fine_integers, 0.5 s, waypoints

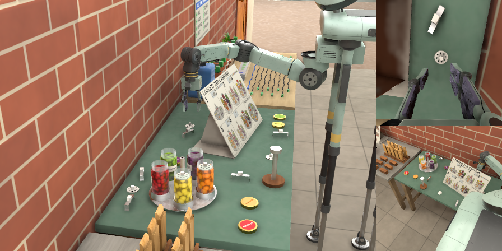R 762 239 87, -1 0 -100, 100 -1 -1, 50. Base. Camera 338 2131 848, 21 -89 -40, -97 -22 -1
76233,23858,8734,-22260,-22100,131,4958,0,0,0

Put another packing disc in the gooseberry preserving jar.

76752,25705,7936,-22283,-22138,-44,4958,-6,15,0
